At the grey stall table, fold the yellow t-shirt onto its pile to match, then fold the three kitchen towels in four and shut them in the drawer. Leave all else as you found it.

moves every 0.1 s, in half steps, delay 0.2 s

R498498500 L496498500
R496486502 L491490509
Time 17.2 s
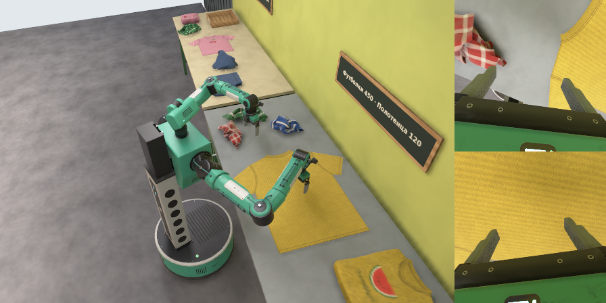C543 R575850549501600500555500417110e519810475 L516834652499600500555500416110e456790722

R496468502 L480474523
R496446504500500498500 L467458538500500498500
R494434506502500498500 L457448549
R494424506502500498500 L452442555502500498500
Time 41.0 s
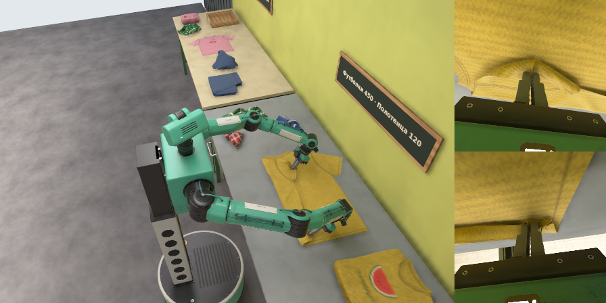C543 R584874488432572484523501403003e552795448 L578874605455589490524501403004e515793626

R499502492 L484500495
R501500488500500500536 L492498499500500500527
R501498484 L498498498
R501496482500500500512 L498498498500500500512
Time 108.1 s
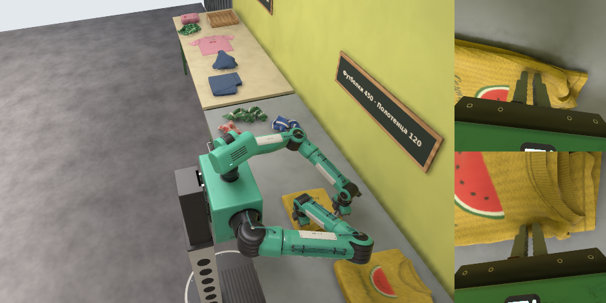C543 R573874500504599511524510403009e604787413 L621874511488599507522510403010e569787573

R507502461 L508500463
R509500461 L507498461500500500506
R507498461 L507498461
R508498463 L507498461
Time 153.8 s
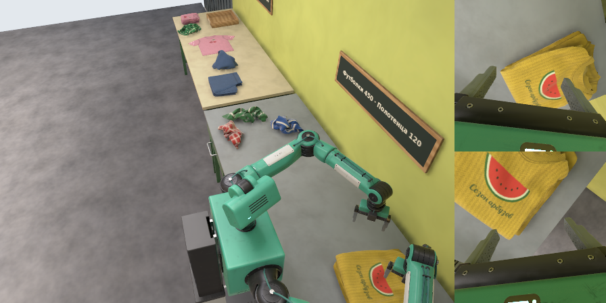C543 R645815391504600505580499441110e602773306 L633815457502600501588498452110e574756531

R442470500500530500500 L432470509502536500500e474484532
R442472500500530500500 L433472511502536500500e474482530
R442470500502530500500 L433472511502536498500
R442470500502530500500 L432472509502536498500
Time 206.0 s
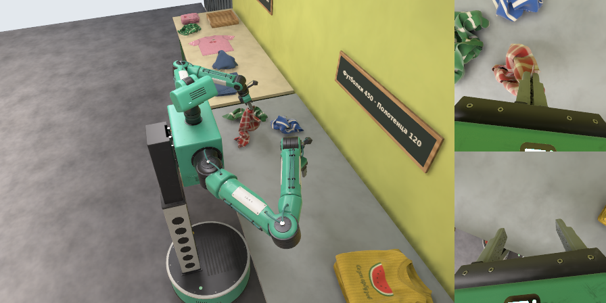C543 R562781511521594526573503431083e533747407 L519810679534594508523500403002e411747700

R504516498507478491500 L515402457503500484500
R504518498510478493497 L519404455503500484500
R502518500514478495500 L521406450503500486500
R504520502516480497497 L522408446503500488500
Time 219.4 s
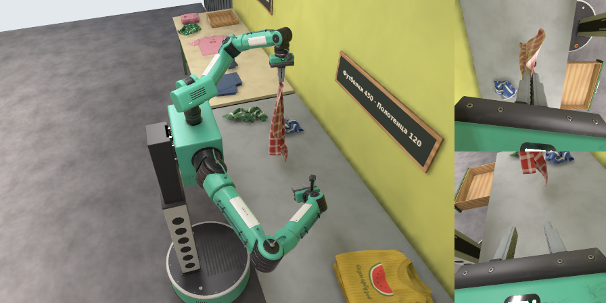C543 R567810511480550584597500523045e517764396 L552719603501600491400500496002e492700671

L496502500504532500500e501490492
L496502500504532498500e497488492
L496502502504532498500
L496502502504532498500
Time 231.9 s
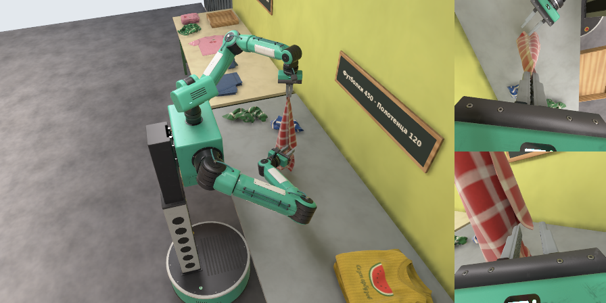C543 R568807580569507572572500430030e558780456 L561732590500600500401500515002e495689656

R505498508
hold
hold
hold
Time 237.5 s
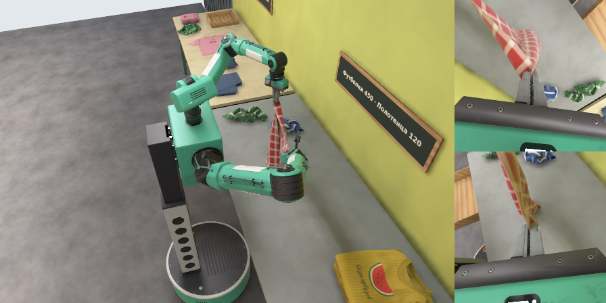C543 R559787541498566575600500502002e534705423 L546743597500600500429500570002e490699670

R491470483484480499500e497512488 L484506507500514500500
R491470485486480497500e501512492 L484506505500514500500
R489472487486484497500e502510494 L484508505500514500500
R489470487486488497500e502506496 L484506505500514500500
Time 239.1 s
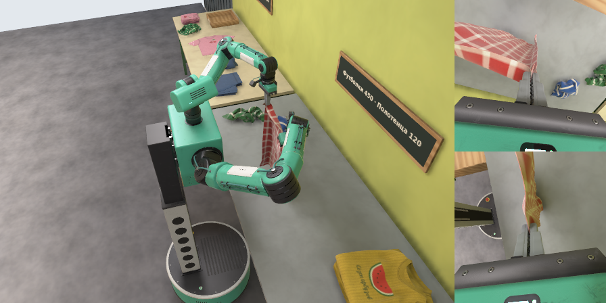C543 R552762530491592539597500523002e529701421 L535750601500600500464500593002e486706679

R488466499486500495500e492464525 L486506503500514500500
R490470499488500497500e492468523 L488504503500512500500
R490476501490500499500 L490502503500508500500
R492482501494498498500 L492502503500506498500
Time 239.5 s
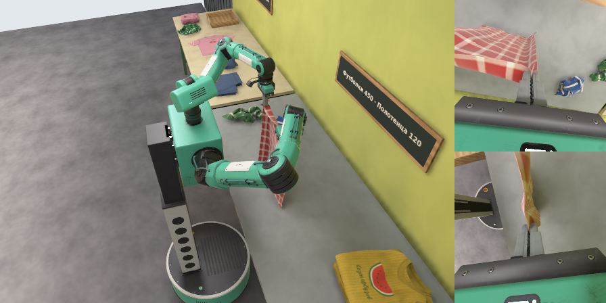C543 R550755530494596529597500523002e527694425 L533752602500600500473500596002e484707680

hold
L496500500500502500500
R498498498
hold
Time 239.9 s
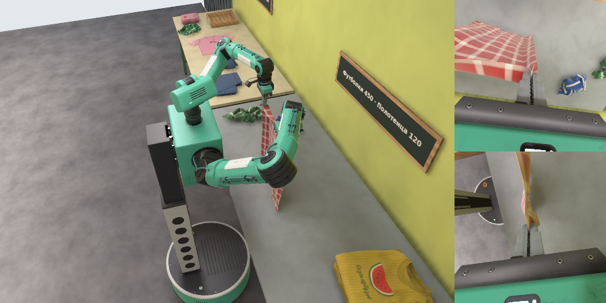C543 R549752530494597525597500523002e526691427 L532752602500600500477500597002e483708681

hold
hold
R496498500 L498498498
hold
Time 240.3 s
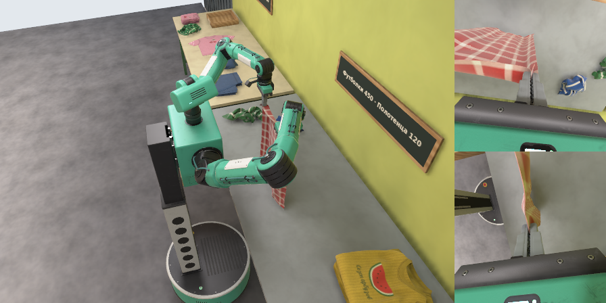C543 R549752530494597525597500523002e526691427 L532752602500600500477500597002e483708681

hold
hold
hold
hold
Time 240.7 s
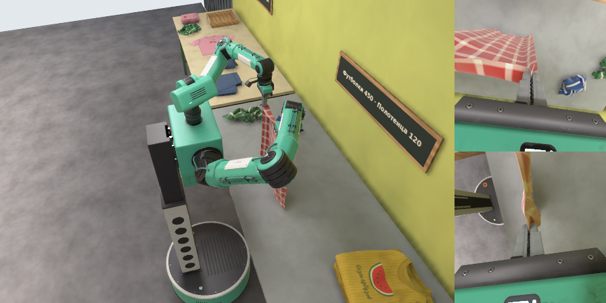C543 R549752530494597525597500523002e526691427 L532752602500600500477500597002e483708681

hold
hold
hold
hold
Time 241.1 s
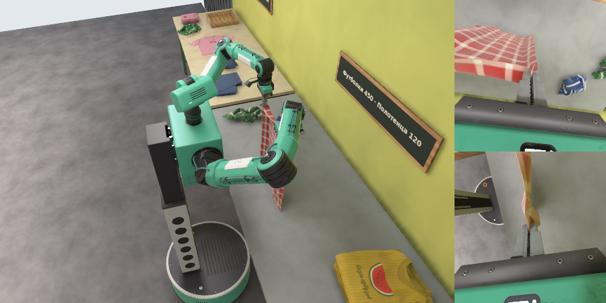C543 R549752530494597525597500523002e526691427 L532752602500600500477500597002e483708681

hold
hold
hold
hold
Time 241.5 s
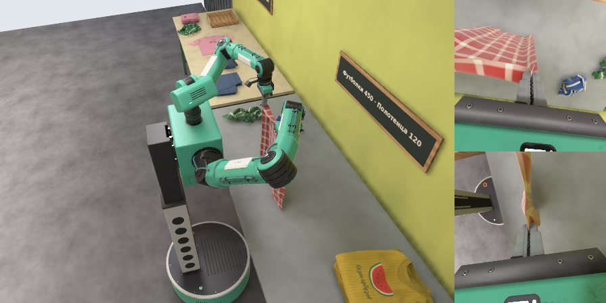C543 R549752530494597525597500523002e526691427 L532752602500600500477500597002e483708681

hold
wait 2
R504512502 L502510500
R512524503 L508524501
R520536505 L518536505
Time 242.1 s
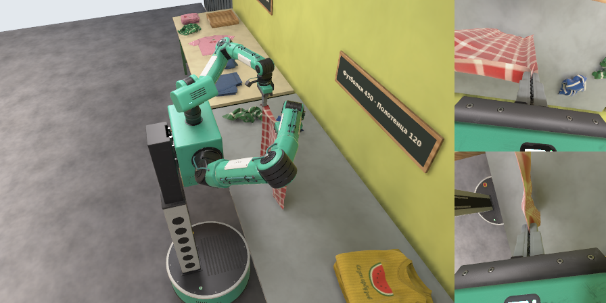C543 R549752530494597525597500523002e526691427 L532752602500600500477500597002e483708681

R526542506e521510515 L525540508
R531546508e525510518 L533544510
R537544510e530514522 L537546510
R541544511e534518524 L543546511502500498500
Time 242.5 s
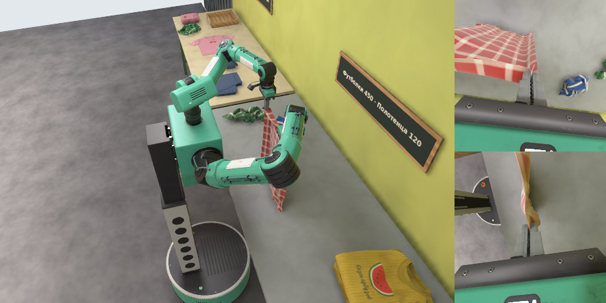C543 R553759531494597525597500523002e530693429 L536759603500600500477500597002e486712681

R547546511e540532521 L547544513
R551546511e545544519 L551542513
R553544512 L553544512
R553542512 L553542512
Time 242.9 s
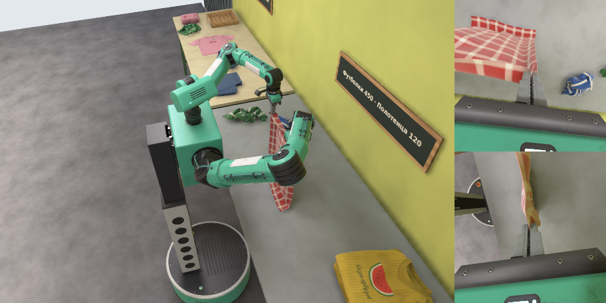C543 R562769533494597525597500523002e536697433 L545769605500600500477500597002e490716681

R551544513 L551542515e525520488
R549544513 L549542515e525516486
R547544513 L547544513
R547544511 L547544513
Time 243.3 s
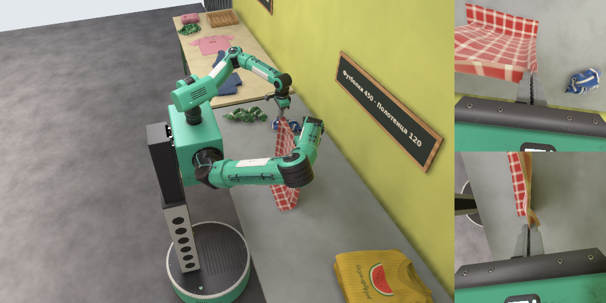C543 R574778536494597525597500523002e544704438 L556778608500600500476500597002e495721679

R547544511e528526532 L549544511
R547544511e526524534 L549544511
R545544513 L545544513
R545546511 L545544513
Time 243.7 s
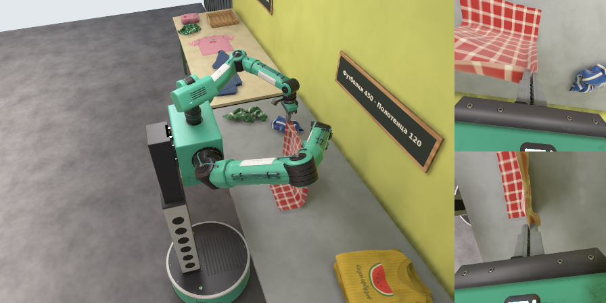C543 R584788538494597525597500523002e550709443 L567788611500600500477500597002e501726676

R545544511 L545544513
R547544511 L545544511
R547544511e525534538 L547544511e530524476
R545544511 L547544511e530524474
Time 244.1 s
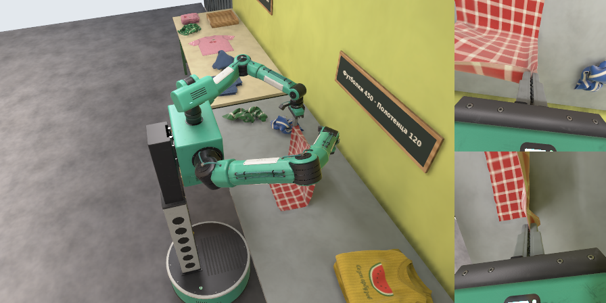C543 R594798541494597525597500523002e555716449 L577797613500600500477500597002e506731673

R543544511 L545544513e530530474
R543546511 L543544513e532534472
R543542511 L543542511e528530472
R541540509 L541538509e528526470
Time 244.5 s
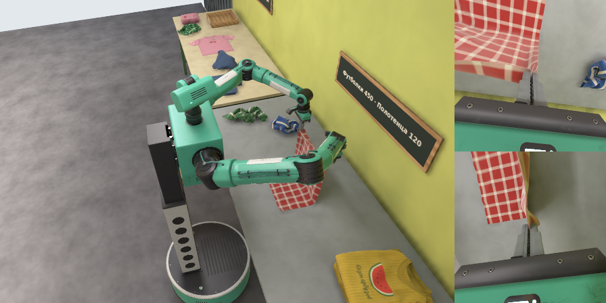C543 R605807543493597525597501523002e559722456 L587807616500600500477500597002e511736668

R535534508 L535534510
R524526506 L524526506
R516516505 L516518505
R508508503 L508508501
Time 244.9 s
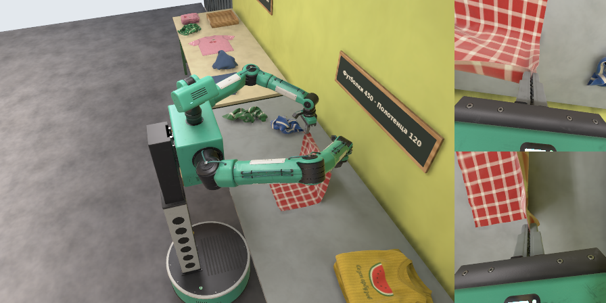C543 R614816545493597525597501523002e563730462 L596816618500600500477500597002e516742663

hold
hold
hold
hold
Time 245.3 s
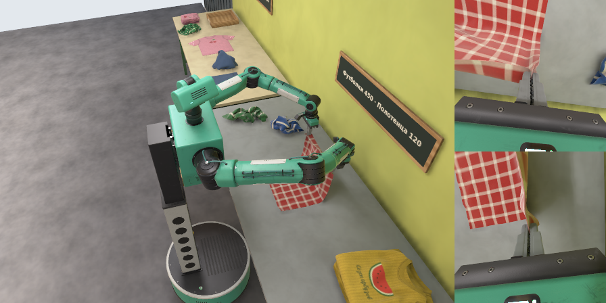C543 R616819546494597525597500523002e564733464 L599819618501600500477500597002e517744662

hold
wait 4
R486504497500500496500 L486506497500500502500
R475512492499502492500 L476514496
R465518488501502490500 L465522492
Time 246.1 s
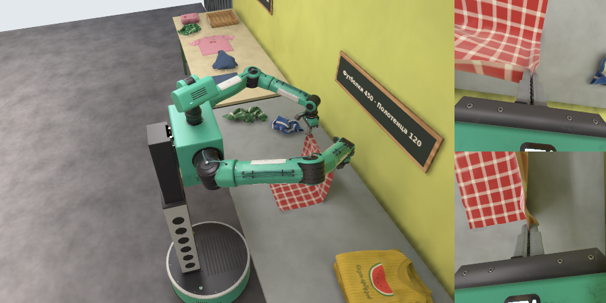C543 R616819546494597525597500523002e564733464 L599818618501600500477500597002e517744662

R459522489501502490500e496510470 L459524491
R455526489501502488500e496512470 L455528489
R451532487501502488500e496516470 L453532489498502500500
R451532487503504488500e494516466 L453534487
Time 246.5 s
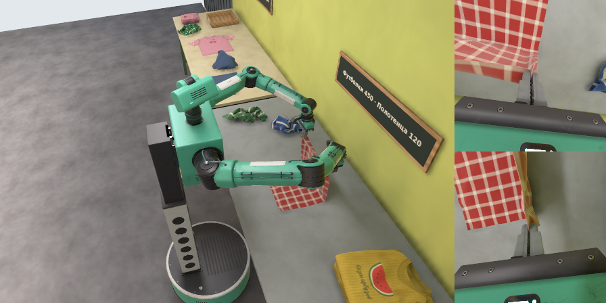C543 R609823544501597525597493522002e562732459 L592823617500600501476499597002e515745665

R451532487503504488500e496526470 L453534489
R453532487501502486500e496528472 L453534487
R453534485501502486500e496536472 L453536489
R453536487501504486500e496538474 L455536487
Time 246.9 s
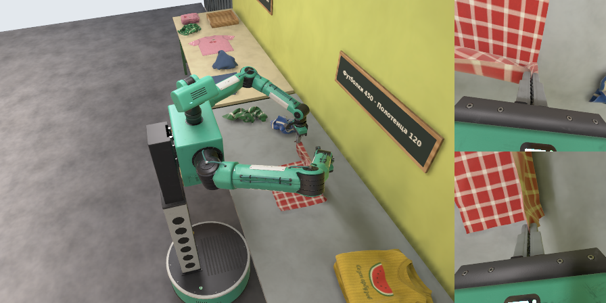C543 R600830542511596527597484519002e561734452 L583831614500600500477500597002e512747669

R453536487501504486500e497536480 L455536487
R453536487503502486500e497526486 L455536489
R453536487503502486500e497526488 L455538491
R453536487501504486500 L455538489
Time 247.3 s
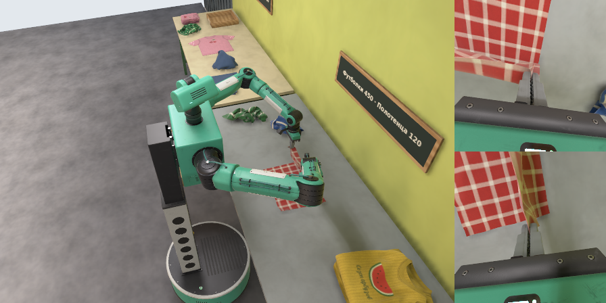C543 R591838539521594527595474517002e559741446 L573839612500600500477500597002e509750672

R453540487501504486500 L455540489
R455540487503502484500 L455540489e496518502
R455540487503502484500 L455540489e496516502
R457538487501504486500 L457540489e498520500
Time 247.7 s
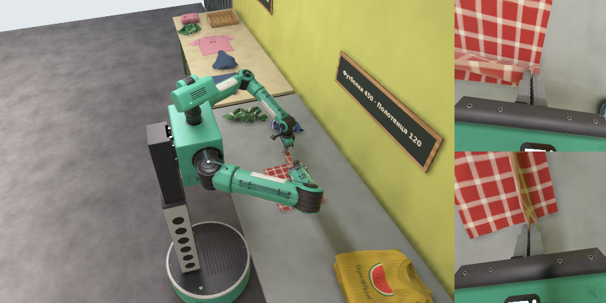C543 R581846536531591528592464514002e559747442 L564847610500600500477500597002e507754674

R457542487501504486500 L457542489e498522500
R457542489501502484500 L459542489
R457542489501502484500 L459542491
R459542489503502486500 L459542491
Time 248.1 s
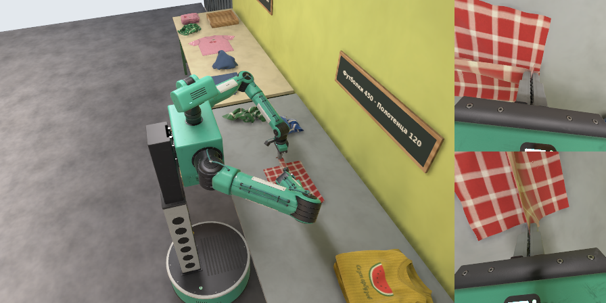C543 R573855534541587528588454511002e557758440 L556856608500600500477500597002e506757675

R461542489503502486500 L461544491
R461544489501502486500 L463546490
R461544489501502486500e489554509 L463546490
R465542490501502488500 L467540492
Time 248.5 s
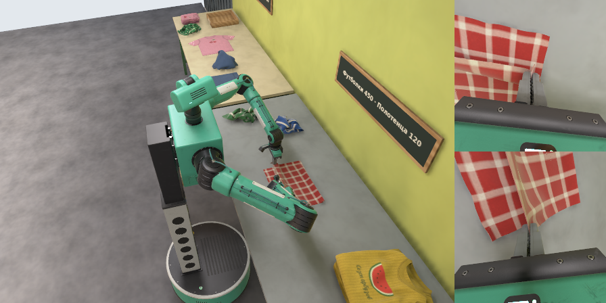C543 R565864532551581528583445510002e554771438 L548865606500600500477500597002e505763675

R469536492501502488500 L471536492
R477528492501502490500 L476528494
R483520493 L482522495
R492510497 L490510499
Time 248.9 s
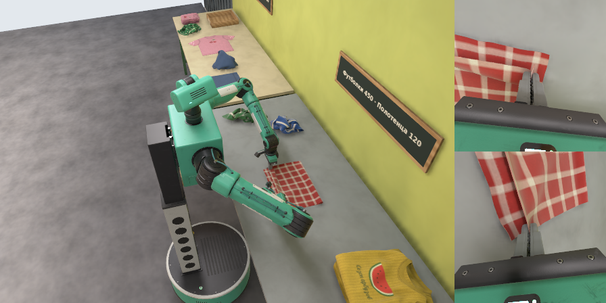C543 R558873530558577528578438508002e552781440 L542874604500600500477500597002e505768674

R496502500500500498500
R498498500
hold
hold
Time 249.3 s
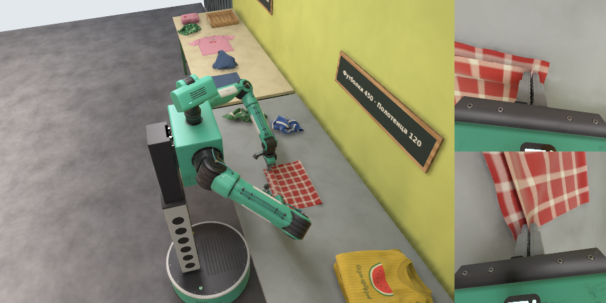C543 R557875530560575528577436507002e550785440 L540876604500600500477500597002e504770674

hold
L500498500
hold
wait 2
R496498500500502500510 L498500502502498500511
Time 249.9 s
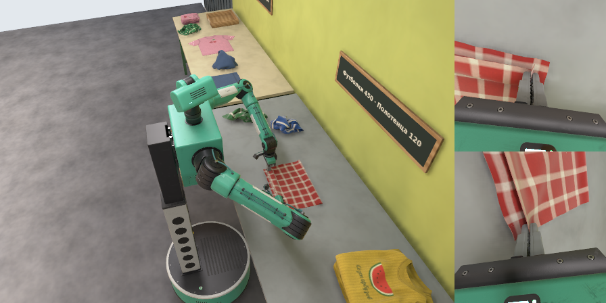C543 R557875529560575528577436507002e550785440 L540876604500600500477500597002e504770674

R494496498500502500518 L496500506502498500526
R490496499 L497498508
R486494495 L495498508500500498509
R478490494 L495496508
